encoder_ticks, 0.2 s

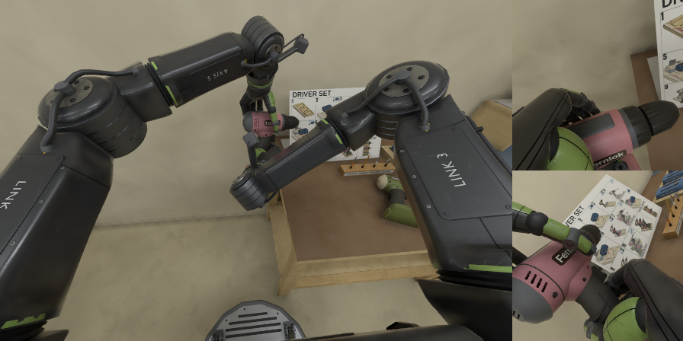R joints 110 9 -125 115 -144 102 37, 545 -58 199, 91 29 -28, 28 -96 -8, 15, tips 14 30 122, 16 65 124, 4 54 125, -12 53 120, -28 57 108. L joints 106 -2 -86 59 -99 89 -94, 566 -85 262, -18 -27 -95, -90 -34 26, 76, tips 15 -2 125, 21 -92 125, 4 -93 125, -12 -93 122, -28 -94 107. Torso joints 369. Base. Camera 106 -8 540, 70 -6 -71, -9 -100 0
3294,2148,623,3356,414,3214,2474,15,14,30,122,16,65,124,4,54,125,-12,53,120,-28,57,108,3252,2030,1067,2720,924,3058,983,76,15,-2,125,21,-92,125,4,-93,125,-12,-93,122,-28,-94,107,369,0,0,2048

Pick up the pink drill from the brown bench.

3297,2147,624,3358,416,3217,2469,0,14,66,107,20,38,114,5,46,120,-12,49,118,-24,55,107,3252,2030,1068,2719,926,3060,978,67,15,-6,125,21,-85,125,4,-88,125,-12,-88,122,-28,-90,109,370,0,0,2048
